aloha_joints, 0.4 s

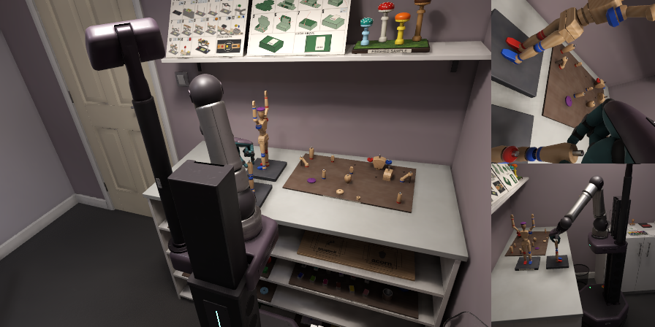R joints -51 20 -14 110 -46 65 86, 425 123 176, -18 -38 -91, 86 -50 4, 9, tips 15 30 124, 16 64 125, 6 45 62, -10 43 56, -22 42 51. Torso joints 645. Base. Camera -644 -398 859, 77 39 -50, 39 -91 -10
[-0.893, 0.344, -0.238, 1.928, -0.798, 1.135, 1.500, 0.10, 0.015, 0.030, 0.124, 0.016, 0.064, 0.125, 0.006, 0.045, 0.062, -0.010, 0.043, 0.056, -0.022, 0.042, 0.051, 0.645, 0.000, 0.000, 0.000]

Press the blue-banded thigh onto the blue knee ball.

[-0.895, 0.354, -0.239, 1.935, -0.806, 1.124, 1.517, 0.00, 0.016, 0.047, 0.119, 0.018, 0.047, 0.120, 0.006, 0.045, 0.062, -0.010, 0.043, 0.056, -0.022, 0.042, 0.051, 0.645, 0.000, 0.000, 0.000]
